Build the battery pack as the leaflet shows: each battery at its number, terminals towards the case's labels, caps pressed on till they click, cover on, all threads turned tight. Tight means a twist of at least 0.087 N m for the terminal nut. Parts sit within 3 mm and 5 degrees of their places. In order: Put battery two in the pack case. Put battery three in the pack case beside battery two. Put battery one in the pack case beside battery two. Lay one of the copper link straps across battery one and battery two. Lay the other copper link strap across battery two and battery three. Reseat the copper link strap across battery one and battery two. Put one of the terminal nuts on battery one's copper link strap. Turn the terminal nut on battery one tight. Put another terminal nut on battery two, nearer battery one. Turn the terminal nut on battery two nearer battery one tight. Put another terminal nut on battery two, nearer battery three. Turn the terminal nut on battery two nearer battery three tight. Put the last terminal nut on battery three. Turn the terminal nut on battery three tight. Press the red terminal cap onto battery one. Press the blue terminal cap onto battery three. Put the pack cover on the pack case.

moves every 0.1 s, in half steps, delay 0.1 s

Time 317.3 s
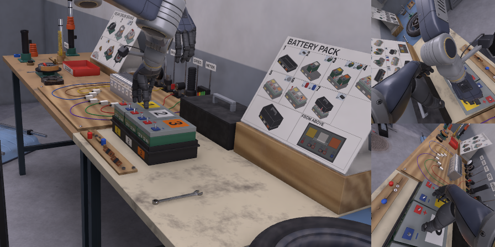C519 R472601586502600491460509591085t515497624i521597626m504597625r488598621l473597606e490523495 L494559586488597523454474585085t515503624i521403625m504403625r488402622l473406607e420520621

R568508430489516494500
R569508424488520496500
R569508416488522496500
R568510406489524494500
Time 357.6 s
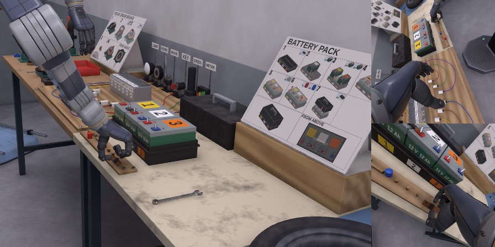C519 R459631534500600500586500551012t518528606i517566607m507543575r490540566l479539560e434534456 L401571657481597518430474566085t515503624i521403625m504403625r488402622l473406607e320532666

R491502494e477512490
R493500495e481510493
R496502497e488506496
R502502500e500502502
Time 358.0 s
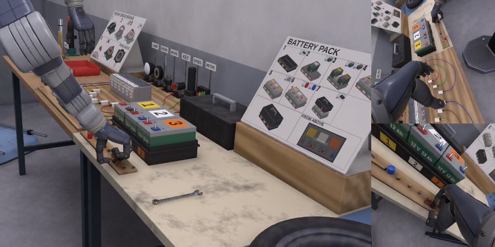C519 R458632533501600500586499551012t518528606i517566607m507543575r490540566l479539560e430536454 L401571656481597518430474566085t515503624i521403625m504403625r488402622l473406607e320532666

R506502501e505502505
R507500505e509502506
Re507500505
hold
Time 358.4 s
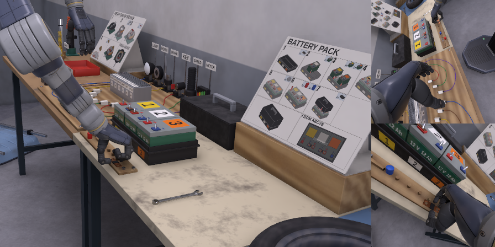C519 R459633534500600500586499552012t518528606i517566607m507543575r490540566l479539560e430537455 L401571657481597518430474566085t515503624i521403625m504403625r488402622l473406607e320532666

R498500498
hold
hold
hold
R498500500500496502500t500501500i500499500m500500499
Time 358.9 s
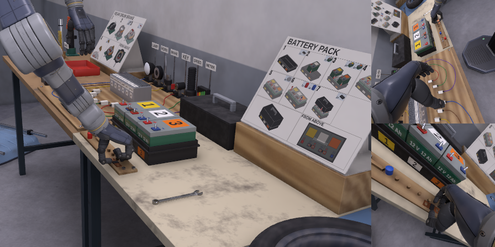C519 R459633534500600500586499551012t518528606i517566607m507543575r490540566l479539560e431537455 L401571657481597518430474566085t515503624i521403625m504403625r488402622l473406607e320532666

R498502500500494502500t500504499i500496499m500500498r500500498l500500498
R500504500t500501500i500499500m499500500r500500499l501500500
R498506500t500505499i501496499m500500498r500500498l500501498
R498504500t500499501i500501501m500500501r500500501l500500501
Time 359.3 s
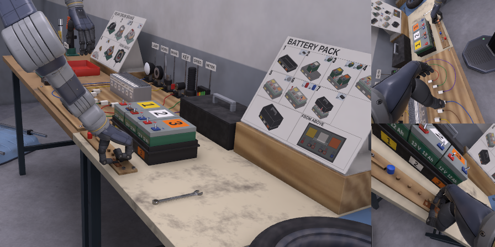C519 R459633534499600500584500554008t518530606i518563607m506543573r490540565l479539559e432536455 L401571657481597518430474566085t515503624i521403625m504403625r488402622l473406607e320532666

hold
hold
R494502499t500498501i499502502
R492502497t500498501
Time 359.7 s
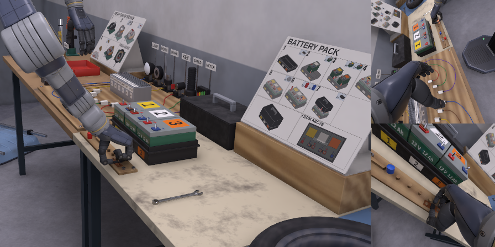C519 R459633534500600500584500554008t518531606i518563607m506543574r490540566l478539560e432536455 L401571657481597518430474566085t515503624i521403625m504403625r488402622l473406607e320532666

Rt500498501i499502502
Rt500499500
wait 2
Rt500505500i500495501
Ri501495500
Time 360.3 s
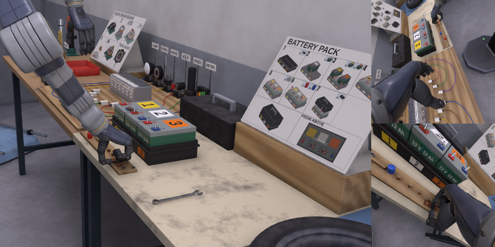C519 R459633534500600501584500554010t517529606i518565608m506543574r490540566l478539560e431536455 L401571657481597518430474566085t515503624i521403625m504403625r488402622l473406607e320532666

hold
Rt500502500i501495500
Rt500498499i500499499
Rt500500498i500496498m500500499r500500498l501500499
R496502497t500501498m500500497r500500497l501500497
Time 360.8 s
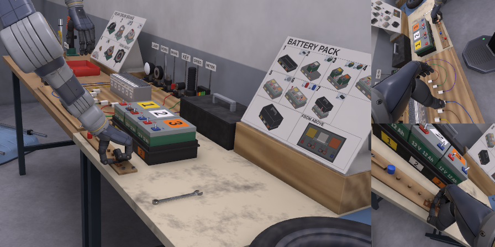C519 R459633534500600501584500554005t517533607i518562608m506543574r490540566l478539560e431536455 L401571657481597518430474566085t515503624i521403625m504403625r488402622l473406607e320532666

R496494497
R496486497t500503499i500496499m500500497r500500497l501500497
R498482500t500503499i501495499m500500497r500500497l500501498
R500480500t500504498i501494498m500500497l500501498
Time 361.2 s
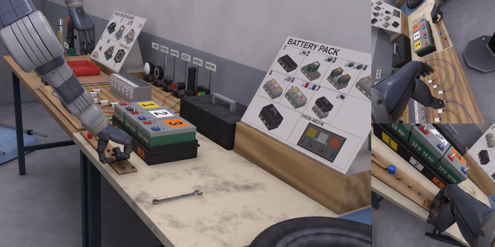C519 R458632533500600500584500554004t518533606i518561607m507543571r490540563l479539557e431535455 L401571657481597518430474566085t515503624i521403625m504403625r488402622l473406607e320532666

R500478500t500505498i501494497m500500497r500501497l500501498
R498482500t500507498i501493497m500500497l500501498
hold
Rt501507497m500500497r500501498l500501498
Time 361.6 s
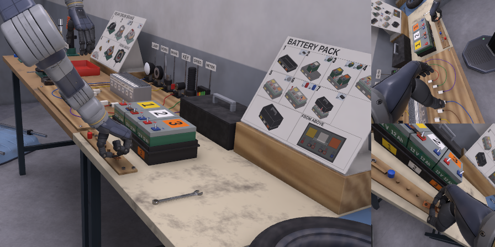C519 R458628534499600500584500554004t517532606i518560608m507543567r490541560l478540554e432532454 L401571657481597518430474566085t515503624i521403625m504403625r488402622l473406607e320532666

hold
hold
R498486500t501508496m500501498r500501498l500501498
R498472500
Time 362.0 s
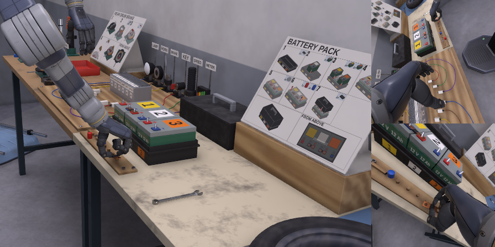C519 R458628534500600500584500554004t518532607i518560608m507543565r490541558l478541552e432532454 L401571657481597518430474566085t515503624i521403625m504403625r488402622l473406607e320532666

R498460498
R498450500
R498444500
R498440500e519448495
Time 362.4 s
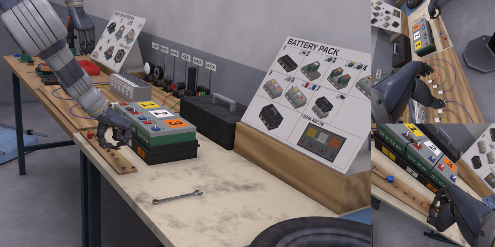C519 R458620534500600500584500554005t518532607i518560608m507544563r490542556l478542551e434526452 L401571657481597518430474566085t515503624i521403625m504403625r488402622l473406607e320532666

R500436500
R500436502
R506442511502502500500
R515452523504502501500
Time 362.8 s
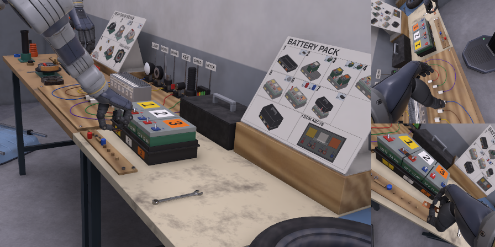C519 R458606534500600500584500554005t518532607i518560608m507544563r490542556l478542551e437515451 L401571657481597518430474566085t515503624i521403625m504403625r488402622l473406607e320532666

R522470536506502501500e536482528
R529486547506504503500
R534494552508506503500
R534498550508506501500
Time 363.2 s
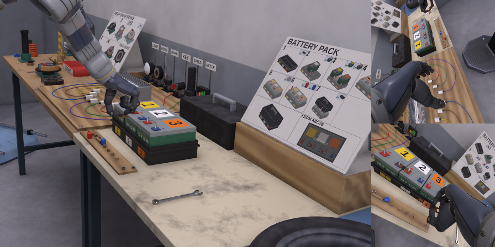C519 R463599542498600504586499552005t518532607i518560608m507544563r490542556l478542551e444511456 L401571656481597518430474566085t515503624i521403625m504403625r488402622l473406607e320532666

R532500550508506501500
R530500550508506501500
R532498550508506501500e528514539
R531500548508504501500e526510539
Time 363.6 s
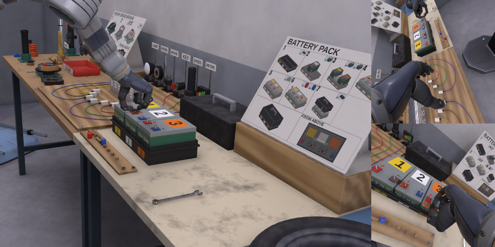C519 R471599554497599510588498548005t518532607i518560608m507544563r490542556l478542551e450515464 L401571657481597518430474566085t515503624i521403625m504403625r488402622l473406607e320532666

R524510538506504499500e519516532
R516520525e509528522
R508522513502502500500e502526512
R502518502502500500500
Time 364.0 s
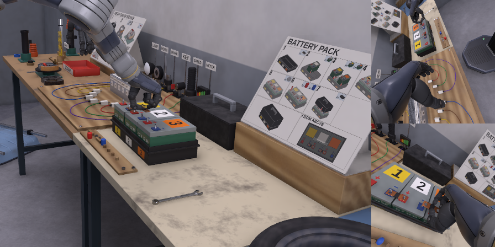C519 R476601563496599514589497545005t518532607i518560608m507544563r490542556l478542551e454519471 L401572657481597518430474566085t515503624i521403625m504403625r488402622l473406607e320532666

R498510498
hold
hold
R496502499500498500500
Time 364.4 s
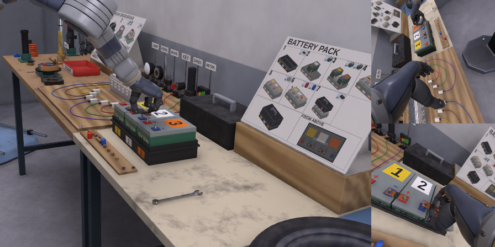C519 R477604563496599515589497545005t518532607i518560608m507544563r490542556l478542551e454521472 L401571656481597518430474566085t515503624i521403625m504403625r488402622l473406607e320532666

R496506499500494500500
R496508497
R498508498
R498510498
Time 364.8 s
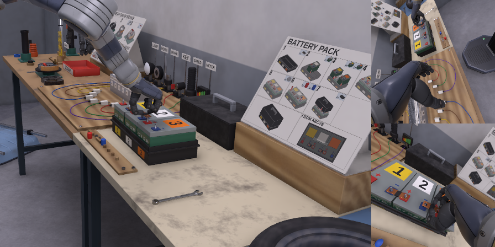C519 R476605563496599514588497547005t518532607i518560608m507544563r490542556l478542551e454522471 L401571657481597518430474566085t515503624i521403625m504403625r488402622l473406607e320532666

R498512498
R498512500
R498512500
hold
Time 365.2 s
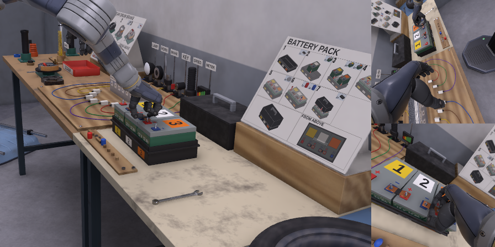C519 R476608563496599514588497547005t518532607i518560608m507544563r490542556l478542551e453524472 L401571657481597518430474566085t515503624i521403625m504403625r488402622l473406607e320532666

hold
R500500498
hold
Rt500506497i501494497m500501500r500501500
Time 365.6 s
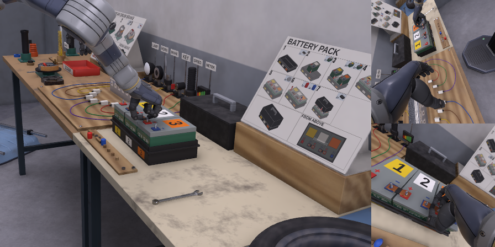C519 R476609563496599514588497547005t518532607i518560608m507544563r490542556l478542551e453525472 L401571657481597518430474566085t515503624i521403625m504403625r488402622l473406607e320532666

Rt500502499i500498499m500501500
Rt500499500i500501500m500499500r500499500
Rt500498500i500502500m500499500r500499500
Rt500496502i500504500
Rt500495501i499506500m500500503r500499502l500499502
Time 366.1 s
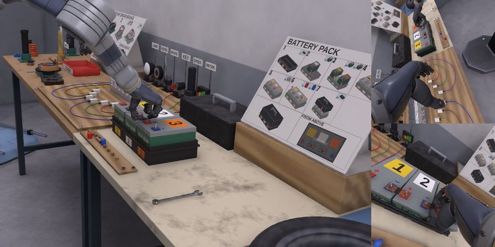C519 R477609563496599514588497547006t518532607i518561608m507544563r490542556l478542551e453525472 L401571657481597518430474566085t515503624i521403625m504403625r488402622l473406607e320532666

Rt499497500m500500506r500499503l500499503
Rm500499507r500499507l501498506
Rt500500499m500499507r500499506l501499503
Rm500500505l501497504
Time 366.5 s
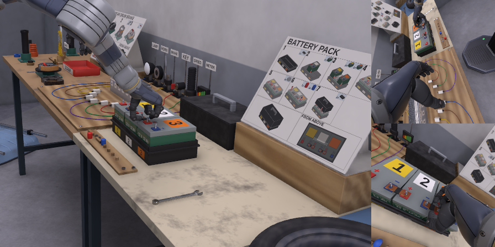C519 R476609563496599514588497547012t517527607i517566608m507543569r490540561l478540555e453525472 L401571657481597518430474566085t515503624i521403625m504403625r488402622l473406607e320532666

Rm500501504r500500502l501499503
Rr500500502
hold
R498496500r500500502l500500501
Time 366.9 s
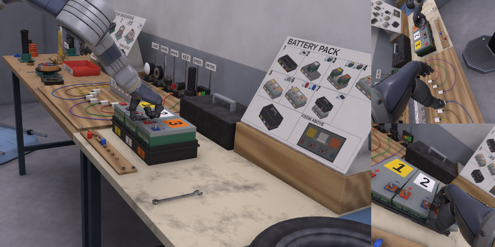C519 R476609563496599514588497547013t517527607i517567608m507544574r491540564l479539558e453525472 L401571657481597518430474566085t515503624i521403625m504403625r488402622l473406607e320532666

R498486500l500500501
R498476500496500497500
R498472500487498494500e526462525
R493474507477494494500e539456547
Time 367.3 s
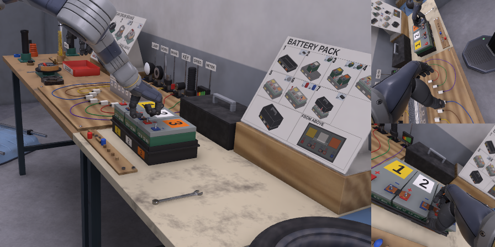C519 R477606563497599513588497547013t517527607i517567608m507544574r491540566l479539559e454523472 L401571657481597518430474566085t515503624i521403625m504403625r488402622l473406607e320532666

R483482530481496495500e535480558
R469490552490498496500e528506565
R461496563
R459500566498500500500
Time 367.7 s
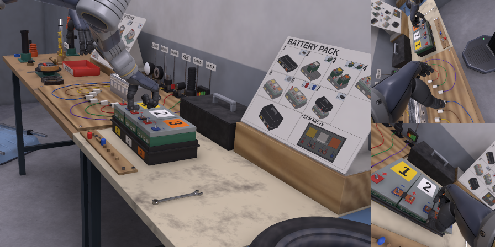C519 R473602569500600501587499550013t517527607i517567608m507544574r491540566l479539559e461518483 L401571657481597518430474566085t515503624i521403625m504403625r488402622l473406607e320532666

R461500565e513524571
R466502557e510518564
R478510535
R490518514
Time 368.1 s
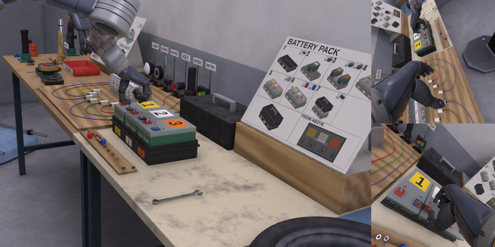C519 R464603584500600500587500550013t517527607i517567608m507544574r491540566l479539559e463525500 L401571657481597518430474566085t515503624i521403625m504403625r488402622l473406607e320532666

R497514504
hold
hold
R498498498
